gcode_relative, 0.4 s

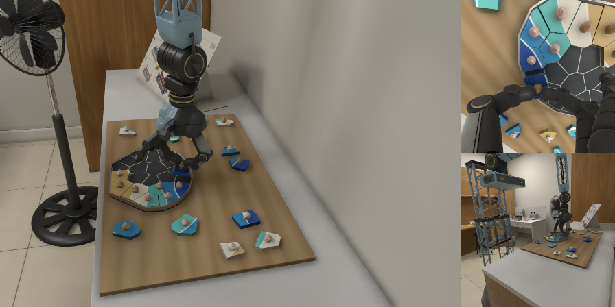R 610 132 65, -1 1 -100, -76 64 1, 8, tips 0 -17 158, 30 111 167, 0 14 161, -30 110 167. Base. Camera 441 -645 615, 30 78 -54, 94 -32 6

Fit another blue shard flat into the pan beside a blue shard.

G91 G1 X-0.3 Y-1.5 Z-12.4 A0.0 B0.0 C0.0 S0.0
